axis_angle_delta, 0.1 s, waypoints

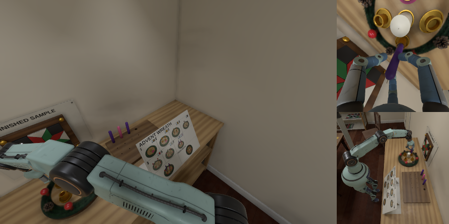R 681 328 158, 33 -6 -94, -29 94 -17, 30, tips 0 -23 146, 19 11 146, -20 11 146. Base. Camera 30 148 782, 56 -57 -60, -71 -70 0

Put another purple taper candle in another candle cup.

position: 0.0 0.0 1.6; gripper: 3.1; thumb: 0.0 0.0 0.0; index: 0.0 0.0 0.0; middle: 0.0 0.0 0.0
base: 0.0 0.1 0.0
